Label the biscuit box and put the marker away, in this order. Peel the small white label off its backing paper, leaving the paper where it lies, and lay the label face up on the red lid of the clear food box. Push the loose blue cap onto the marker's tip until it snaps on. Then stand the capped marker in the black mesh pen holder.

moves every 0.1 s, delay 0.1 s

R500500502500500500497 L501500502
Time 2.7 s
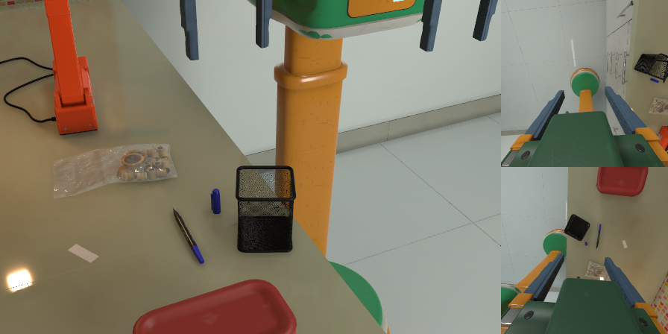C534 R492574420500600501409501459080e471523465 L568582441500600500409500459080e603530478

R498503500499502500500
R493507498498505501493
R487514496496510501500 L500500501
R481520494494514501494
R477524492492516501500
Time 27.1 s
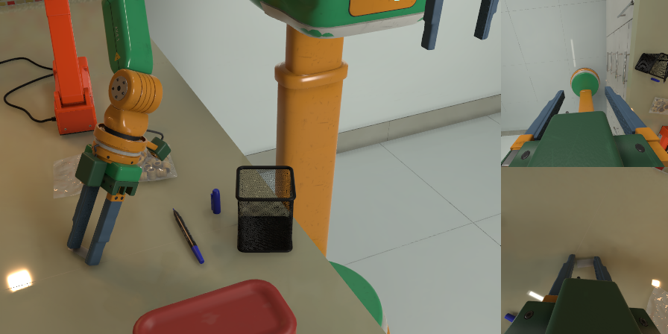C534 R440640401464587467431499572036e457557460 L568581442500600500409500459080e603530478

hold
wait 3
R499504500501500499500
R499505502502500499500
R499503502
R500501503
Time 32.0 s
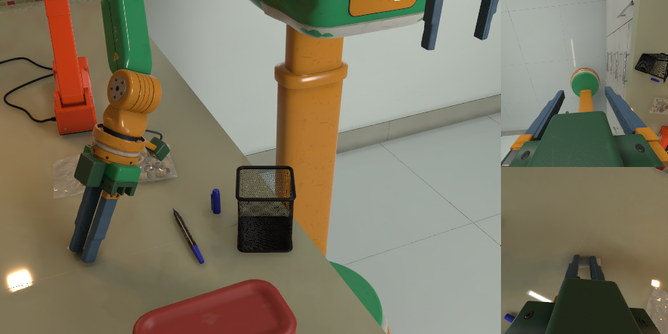C534 R439640401464587467431499572020e457557460 L568581442500600500409500459080e603530478

R499512504
R498512504
R499512504503500498500
hold
hold
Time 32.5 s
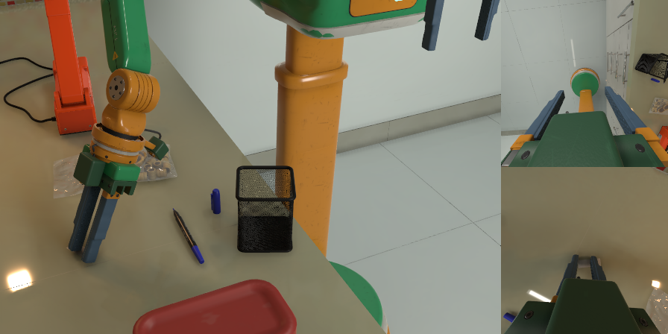C534 R439640401465587466430499571023e457556460 L569582441500600500409500459080e603530478

hold
hold
R499512504502500499504
R498513504
hold
hold
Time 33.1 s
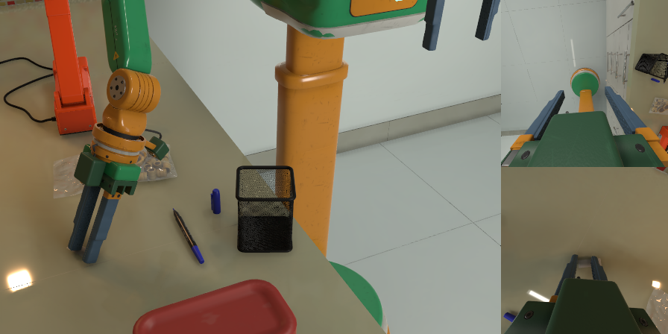C534 R439640401465587466430500571026e457556460 L569582442500600500409500459080e603530478

hold
hold
hold
R498505501501500499500
R499506503503500499500
R499504503
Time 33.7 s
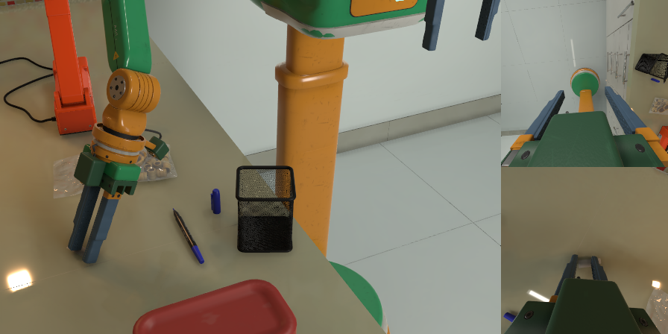C534 R439640401465587466430500571027e457555460 L568582441500600500409500459080e603530478

R499501503
R499500503
hold
hold
hold
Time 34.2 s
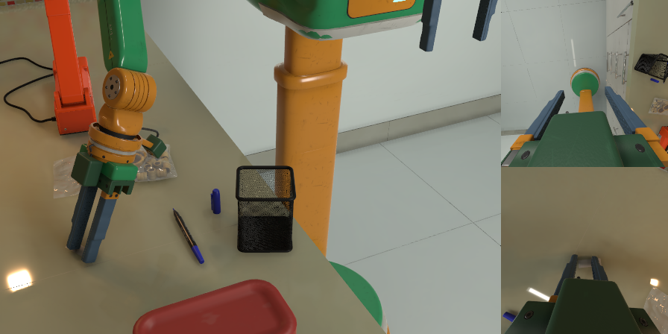C534 R439640402466588468430499571027e457555460 L568581441500600500409500459080e603530478

R501497500500501500490
R501495499
R501496500499501500500
hold
hold
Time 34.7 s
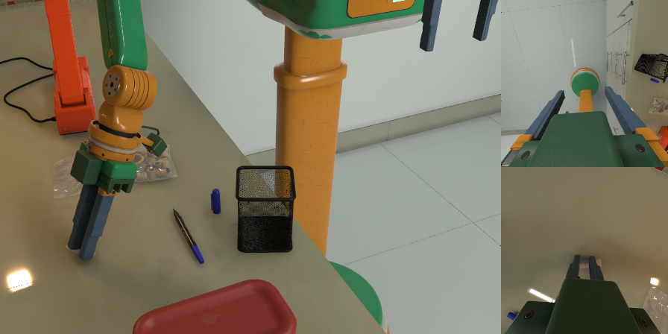C534 R439639401465588468431499572017e457554460 L568582441500600500409500459080e603530478

hold
R500500502
R499501503
hold
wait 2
R501501501
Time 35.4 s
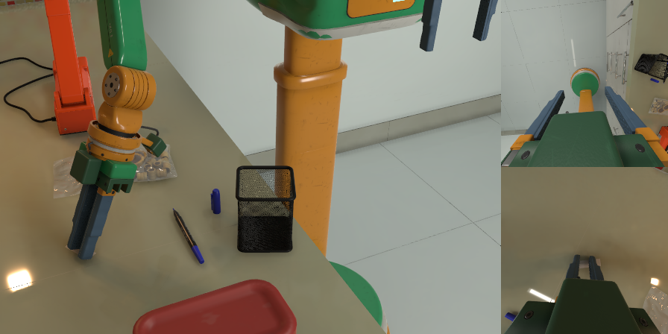C534 R439640402465588468431499572017e457554460 L568582441500600500409500459080e603530478

R501504501
R501506502
R501506502
R501508502501500500500
R501510502
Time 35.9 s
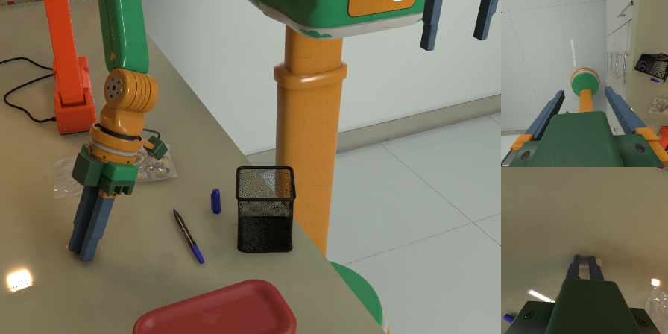C534 R439640402465588467431499572017e457556460 L568581441500600500409500459080e603530478

R501511502
hold
R500512502
hold
hold
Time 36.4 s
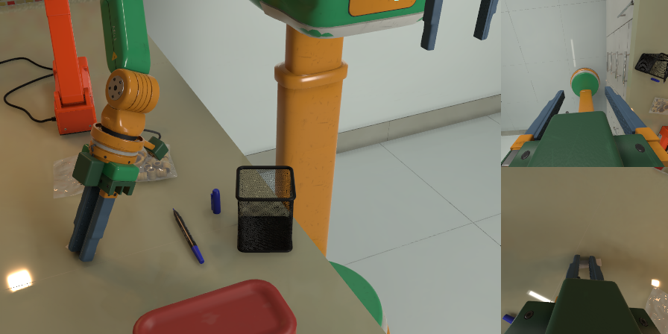C534 R439640402464587467431499572017e457557460 L568582442500600500409500459080e603530478

R500513502
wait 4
R500513502502500499506
hold
hold
R500513502
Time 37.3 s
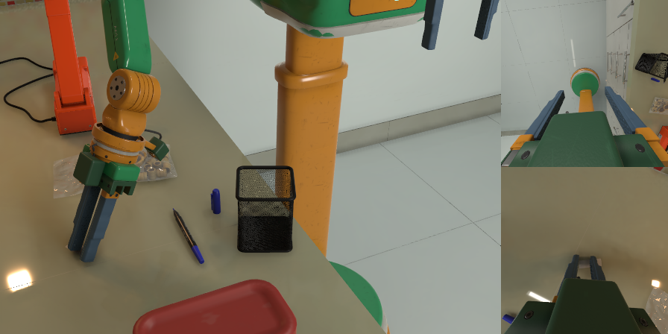C534 R439640402464587466431499572021e457556460 L569581442500600500409500459080e603530478

hold
hold
R500513502503500499507
hold
R499513502
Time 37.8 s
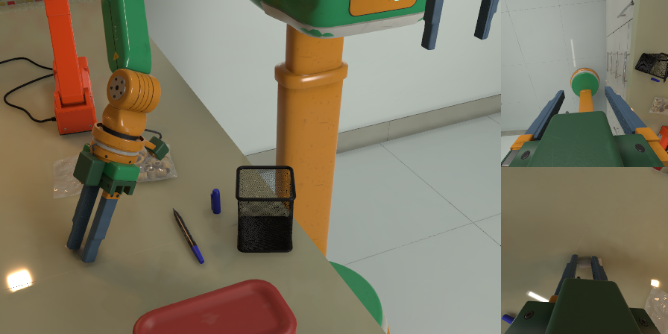C534 R439640402464587467431499573028e457557460 L568581442500600499409500459080e603530478

hold
R500513502
hold
hold
R499504500501500499500
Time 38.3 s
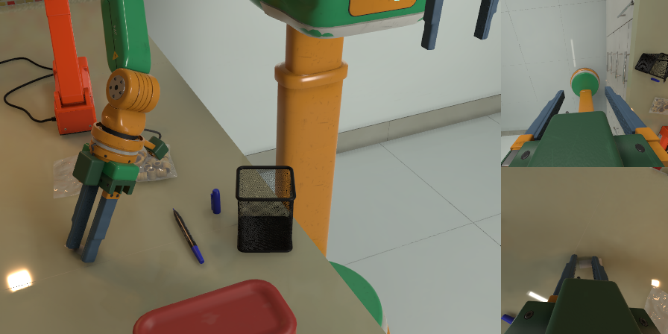C534 R438640402464587467431499572028e457556460 L568581442500600500409500459080e603530478

R500505501502500499500
R500503502
R500500502502500499500
R500499502
hold
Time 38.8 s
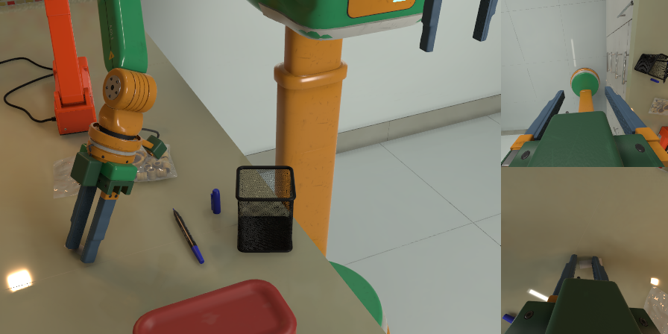C534 R438640402465588469431499573029e457555460 L568582441501600500409501459080e603530478

hold
hold
hold
R498499504500496500505
R496497506500493500510
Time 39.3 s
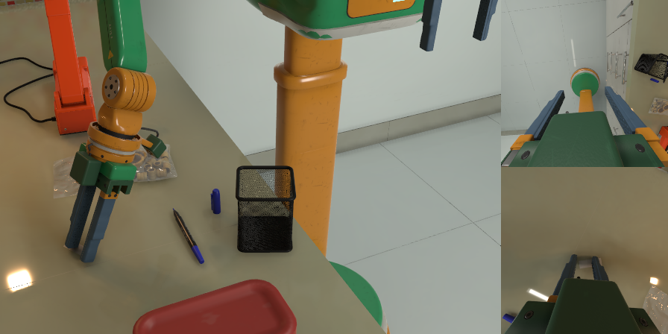C534 R438640402466588468430498571034e457554460 L568582441500600500409500459080e603530478

R495496507499492500500
R496497507500493500500
R497498505500496500500
R499499502
hold
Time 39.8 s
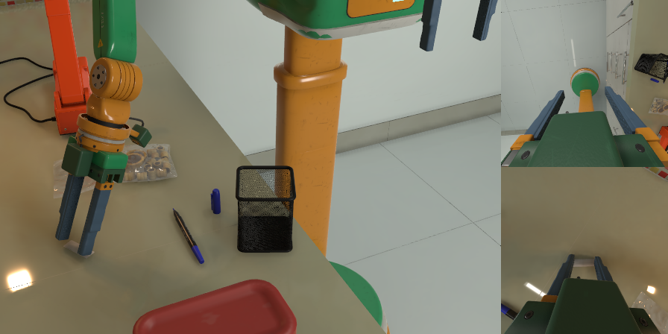C534 R436639404469588464423499564039e458550461 L568582441500600500409500459080e603530478

hold
hold
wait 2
R502501501500500500496
R503503500
hold
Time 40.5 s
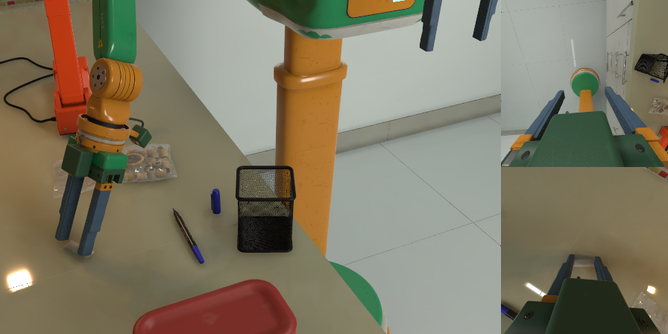C534 R436639404469588465423499564035e457551461 L568582441500600500409500459080e603530478

hold
hold
R501501502
R501504501
R501506501
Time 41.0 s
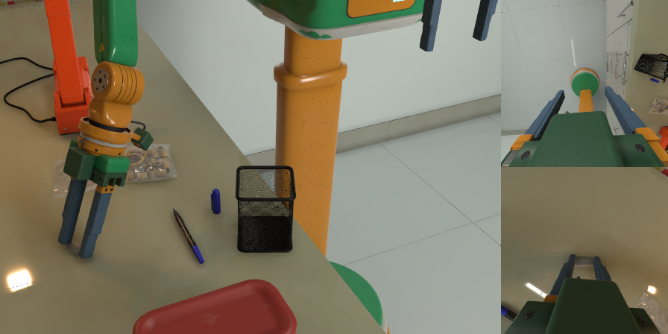C534 R436640404469588465423499564035e457551461 L568582441500600500409500459080e603530478

R501507502
R501509502
hold
R501510502
hold
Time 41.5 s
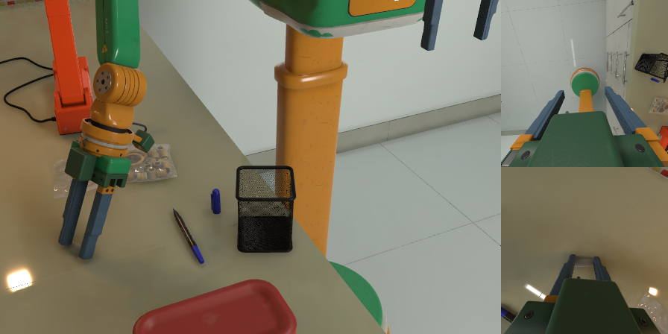C534 R436640404468587463423499564035e457552461 L568582441500600500409500459080e603530478

hold
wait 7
R501511502502500500504
R500510502
R500511502502499499500
hold
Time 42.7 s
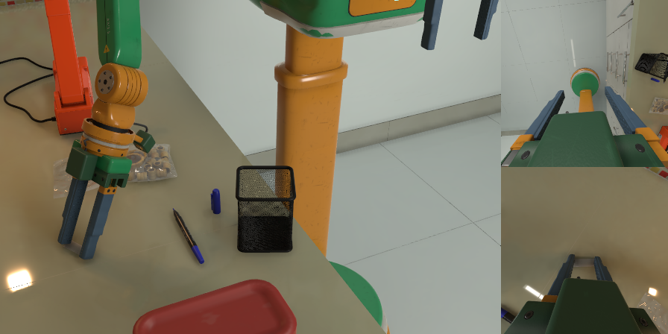C534 R436640404468587463423499564038e457552461 L568581442500600500409500459080e603530478

hold
hold
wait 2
R500510502502500499504
hold
R499511503
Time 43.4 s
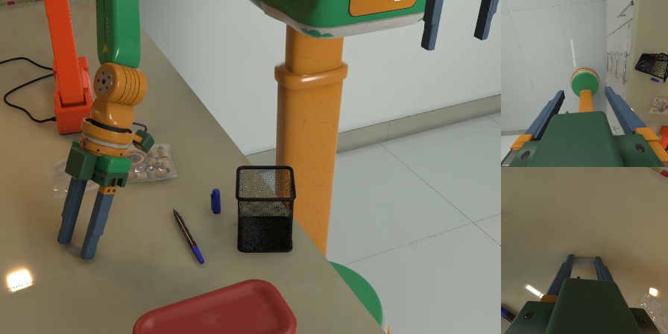C534 R436640404468587463423499564040e457552461 L568582442500600500409500459080e603530478

hold
hold
hold
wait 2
R499510503502500499505
R498511503
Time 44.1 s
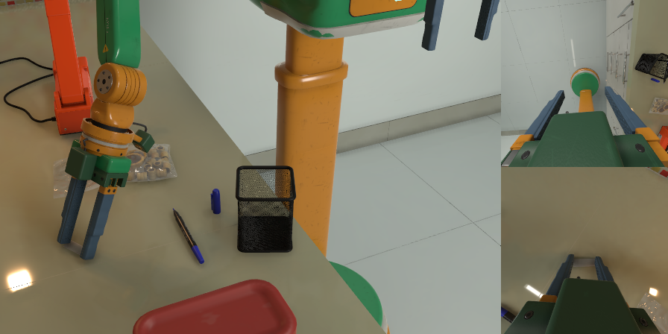C534 R436640404468587463423499564042e457552461 L569582441500600500409500459080e603530478

hold
hold
hold
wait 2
R498505500501500500500
R499507501502500499500
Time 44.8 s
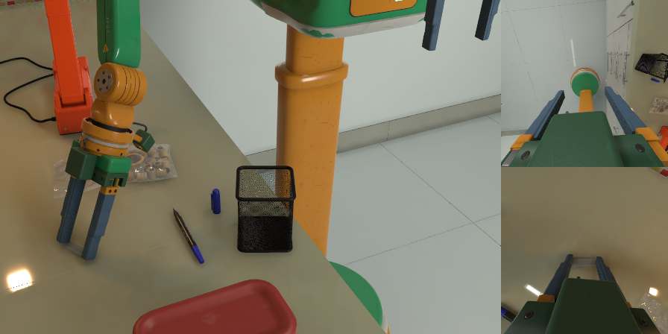C534 R436640404468587463423499564045e457552461 L569582441500600500409500459080e603530478

R499506502
R499503502
R499500502
R499498502
R500497502
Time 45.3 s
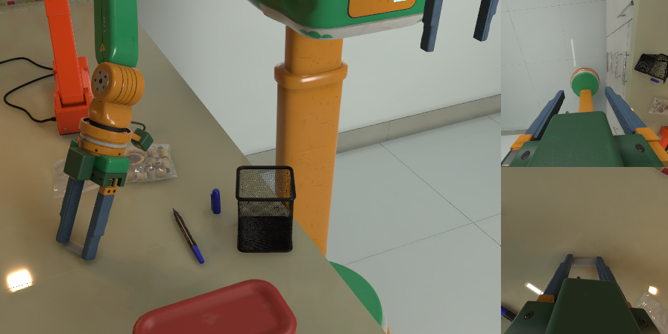C534 R436640404469588464423499564046e457551461 L568582441500600500409500459080e603530478

R501497502500500501500
hold
hold
hold
hold
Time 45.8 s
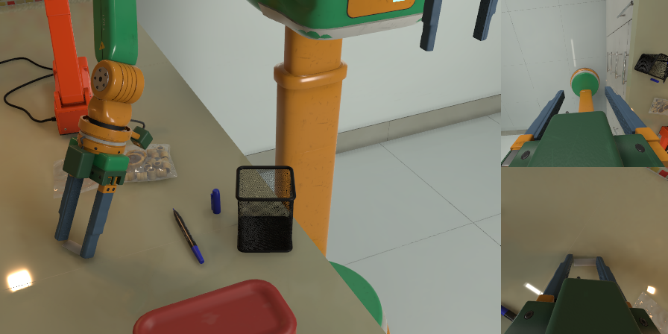C534 R436640404469588464423498564046e457550461 L568582441500600500409500459080e603530478

R500501501
hold
R501500502
hold
hold
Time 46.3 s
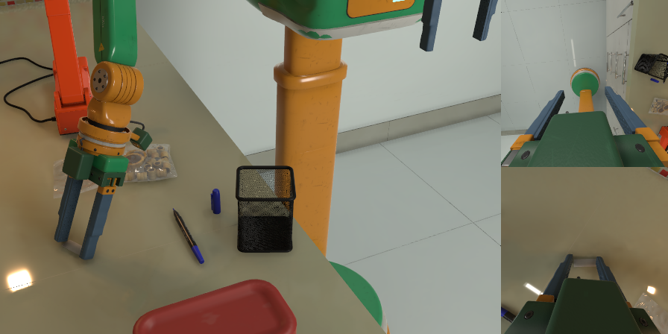C534 R436640404469588465423498564046e457551461 L568582441500600500409500459080e603530478

hold
R502499500500503500485
R503498498500506500472
R504498498500507499500
R504498499500507499500
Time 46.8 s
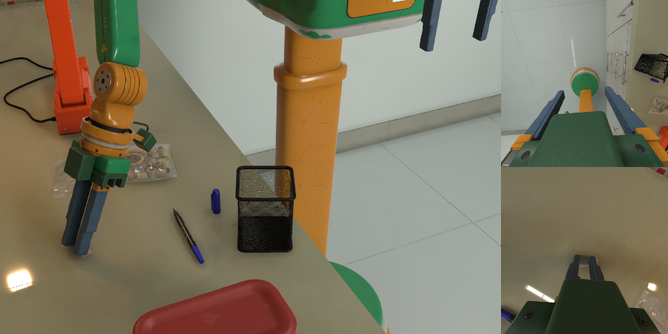C534 R437640403467588467428499569018e457552461 L568582441500600500409500459080e603530478

hold
R501499501
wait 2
R501501501
R501504501
R501506501
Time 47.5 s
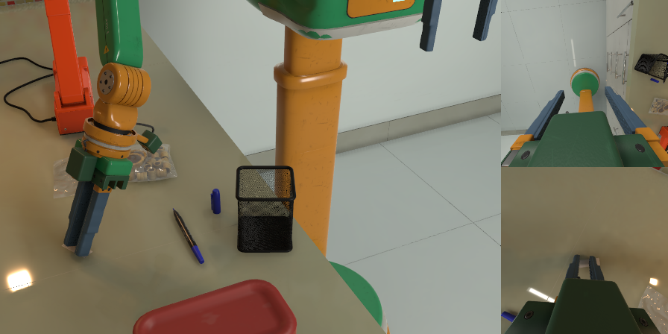C534 R437640403466589468430499572018e457553460 L568582441500600500409500459080e603530478

R501507502
R501508502
R500509502
R500511502
hold
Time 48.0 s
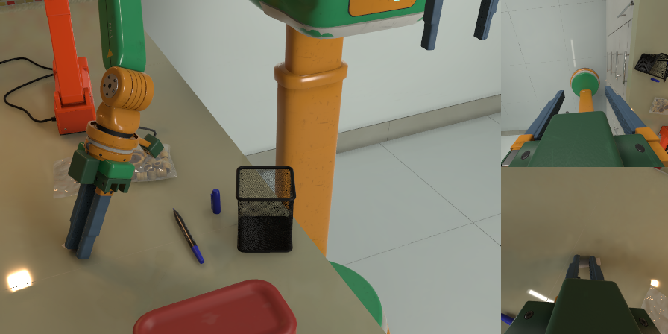C534 R437640403465588467430499572018e457555460 L568582442500600500409500459080e603530478

R501512502
R501513502
hold
hold
hold
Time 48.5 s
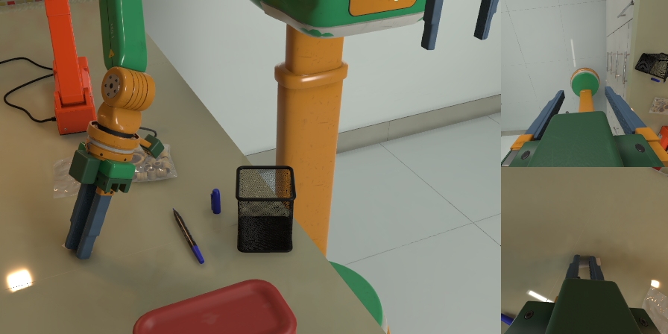C534 R437640403465587466430499572018e457555460 L568582442500600500409500459080e603530478

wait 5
R500513502502500499505
hold
hold
hold
hold
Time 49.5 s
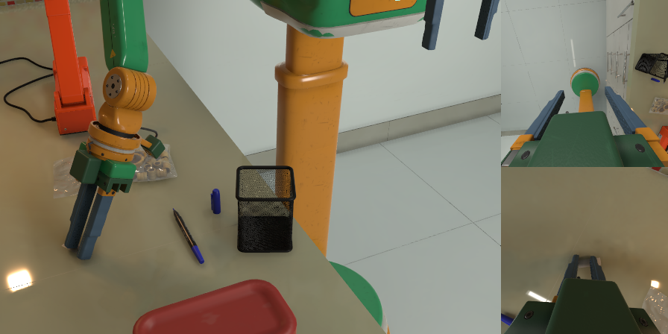C534 R437640403464587466430499572021e457555460 L569581442500600500409500459080e603530478

hold
hold
hold
R500514502503500499500
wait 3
R499513502503500498505
R499513503
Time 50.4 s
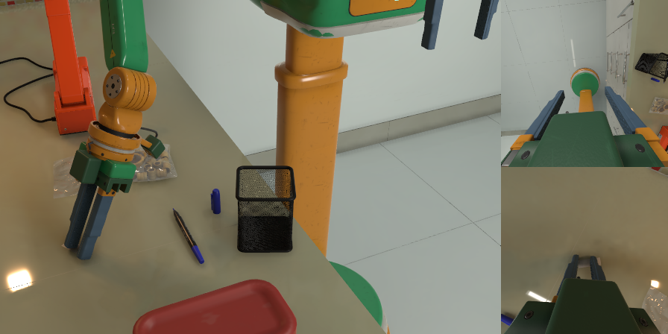C534 R437640403464587466431499572022e457555460 L569581442500600500409500459080e603530478

hold
hold
hold
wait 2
R499511502
R499506502502500499500
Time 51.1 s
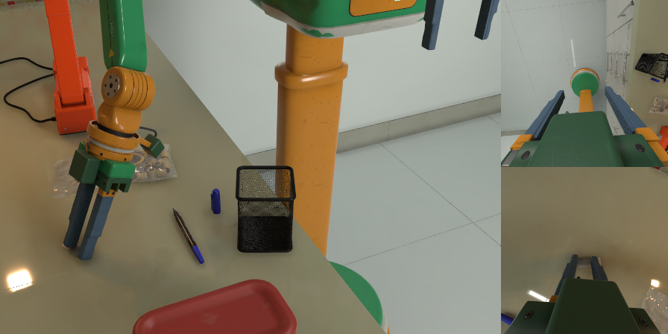C534 R437640403465587467431499572026e457555460 L569581442500600500409500459080e603530478

R499504502
R499502502501500499500
R499501502
hold
R499501502500500500500
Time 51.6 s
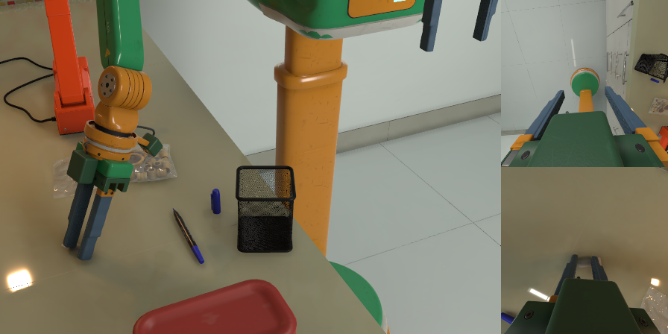C534 R437640403466588468430500572027e457554460 L568582441500600500409500459080e603530478

hold
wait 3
R501501501
R503501500
R505501498
R507502497
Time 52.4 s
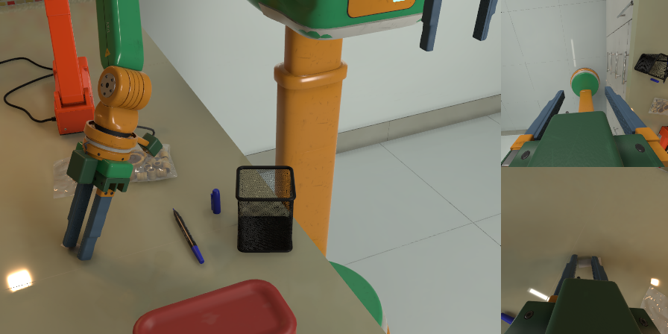C534 R437640403466588468431499572027e457554460 L568581441501600500409500459080e603530478

R507502497
R507501497
R508502496
R507502496
R507501497
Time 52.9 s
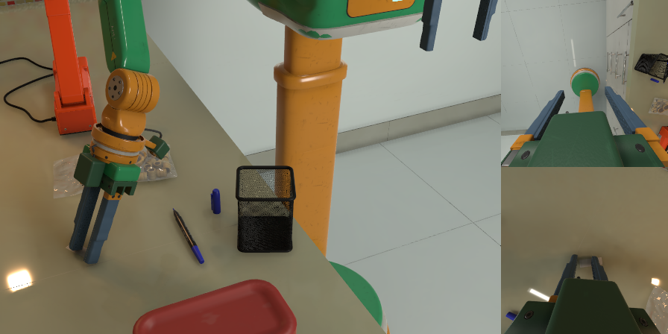C534 R440641401465588468431499572027e457556460 L568582441500600500409500459080e603530478

R508501496
R507501496
R507501496
R505501498
hold
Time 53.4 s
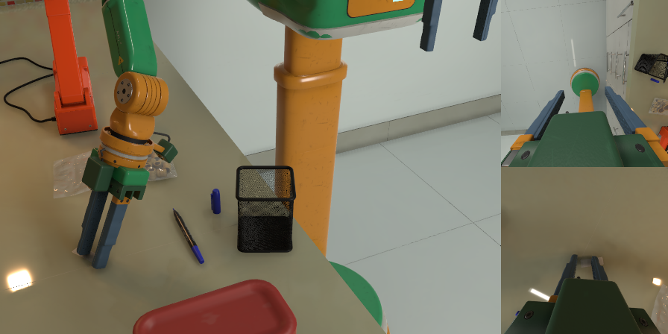C534 R443641399466588468431499572027e457559459 L568582441500600500409500459080e603530478

hold
hold
R499497502500498500506
R497494504500496500526
R493495508500493500500
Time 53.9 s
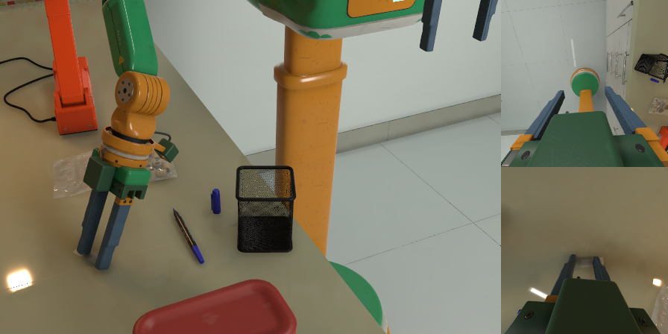C534 R443640399467588467428499570053e457556460 L568582441500600500409500459080e603530478

R490499512500490500513
R490500512500490500500
R492500509500492500500
R496500506
hold
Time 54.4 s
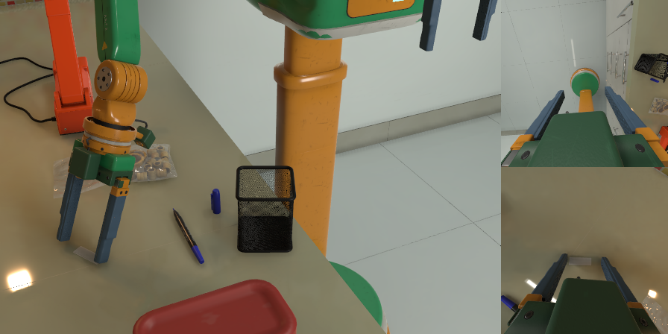C534 R439639403472588462419499559066e457550461 L568582441500600500409500459080e603530478

hold
R501499501
hold
hold
hold
R499501502
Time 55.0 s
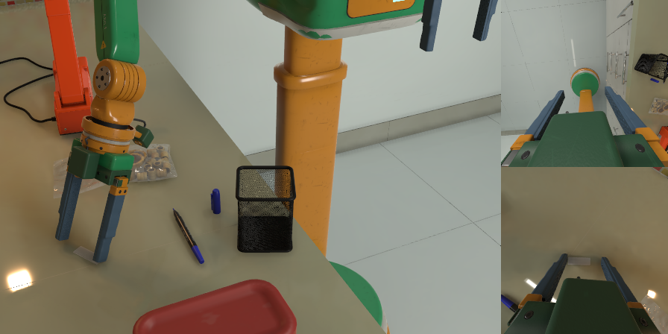C534 R439639403472588463419499559066e457550461 L568582441500600500409500459080e603530478

R498501502500499501500
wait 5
R501499501
hold
hold
hold
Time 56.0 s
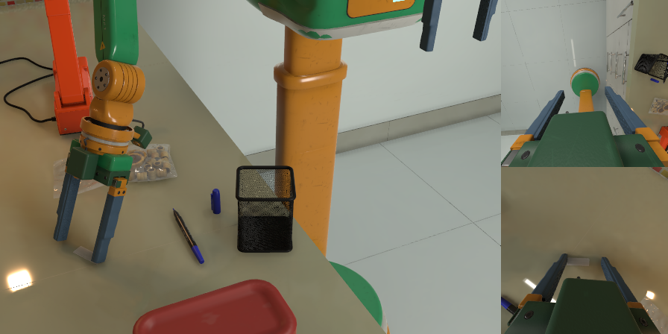C534 R438640403471588463419498558066e457550461 L568582441500600500409500459080e603530478

R501500502
R501501502
R501502502
R501502501
R501502501
R501503501
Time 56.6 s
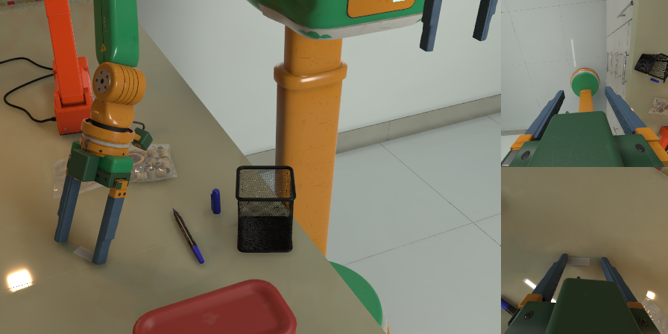C534 R438640403471588462419499558066e457551461 L568582441500600500409500459080e603530478

hold
hold
hold
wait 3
R500503502
R499503503
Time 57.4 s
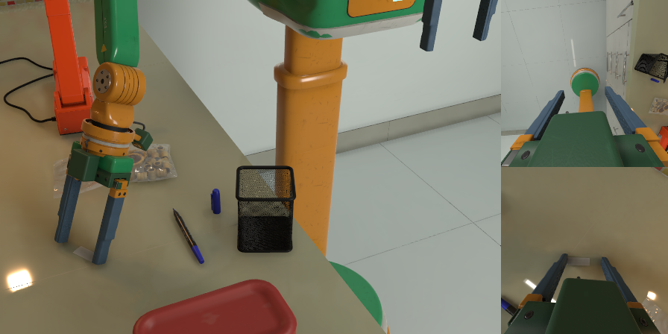C534 R438640403471588462419499559066e457551461 L568582441500600500409500459080e603530478

R497503504
R496503504
R495503505
R495503505
R495503505
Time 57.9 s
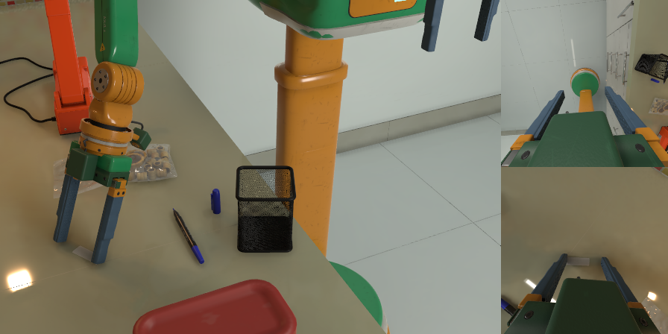C534 R437640404472588461419500558066e457551461 L568582441500600500409500459080e603530478

R495503505
R495503505
R495503505 L500500501
R495503505
R495503505
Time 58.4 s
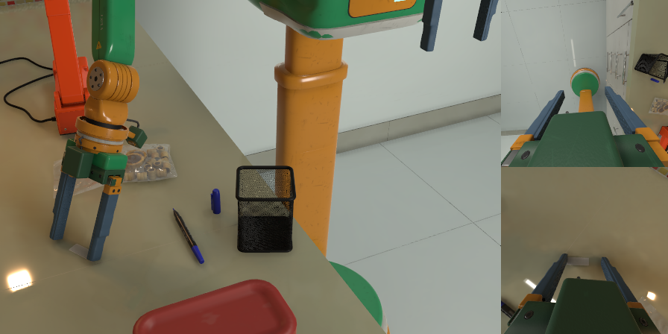C534 R435640405472588461419500558066e457550461 L568582441500600500409500459080e603530478

hold
R497503503
hold
hold
hold
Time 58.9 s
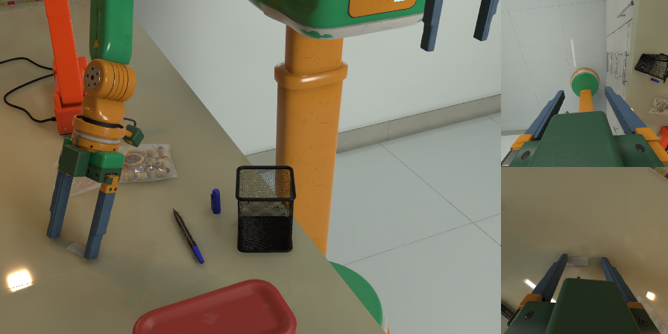C534 R435640405472588462419500558066e457550461 L568582441500600500409500459080e603530478

R497503503
R496503504
R495503504
R495503504
R495503505
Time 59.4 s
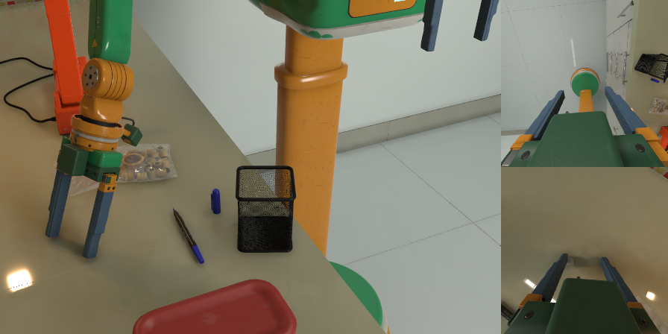C534 R434640406472588462419500558066e457549462 L568582441500600500409500459080e603530478

R495503505
R495503504
R495503504
R495503504
R495503504
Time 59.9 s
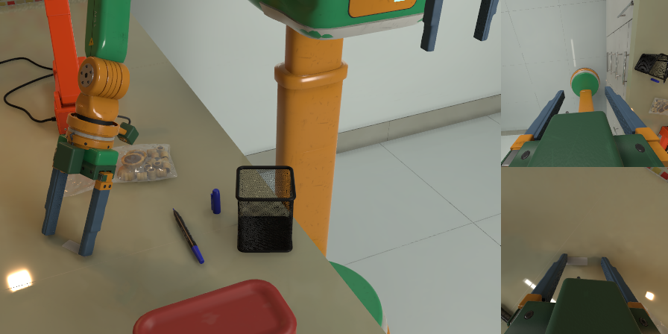C534 R432640407472588461419500558066e458549462 L568582441500600500409500459080e603530478

R495503504
R496503504
R497503504
hold
hold
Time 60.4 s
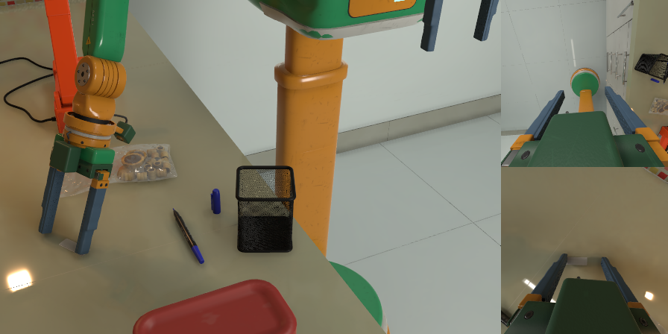C534 R431640408472588461419500558066e458549462 L568582441500600500409500459080e603530478

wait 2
R500503501
R501503500
R503503499
R505504498
R506504497501500500500
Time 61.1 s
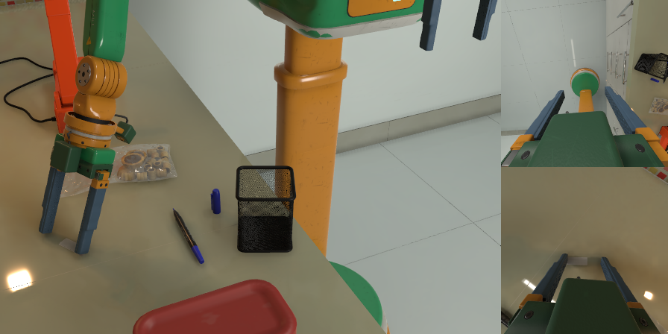C534 R431640408471588462419499559065e457549462 L568581441500600500409500459080e603530478

R507504496
R507503496
R507503496
R507504496
R505504497
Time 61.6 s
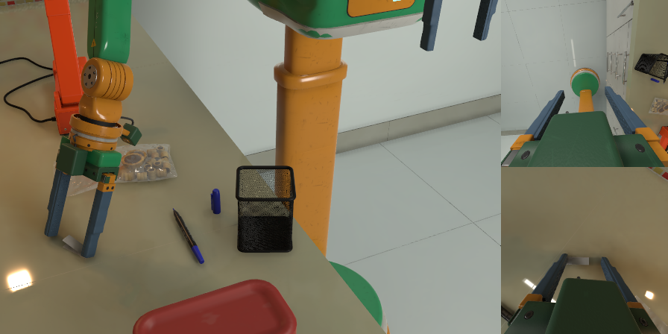C534 R434640406471588462419499559065e457550461 L568582441500600500409500459080e603530478

R504504498
hold
hold
hold
R504504498
R506504497
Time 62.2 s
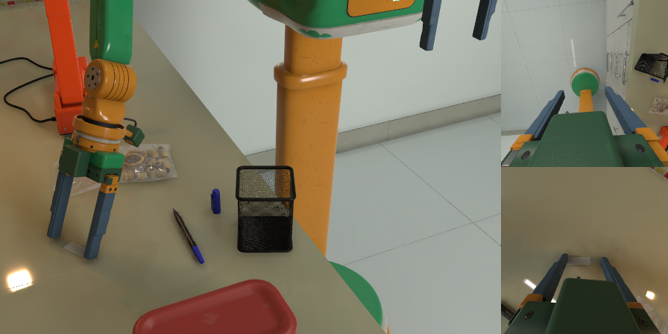C534 R435640405471588462419499559065e457550461 L568581441500600500409500459080e603530478

R507504496
R506504496
R506504497
R506504496
R506504496
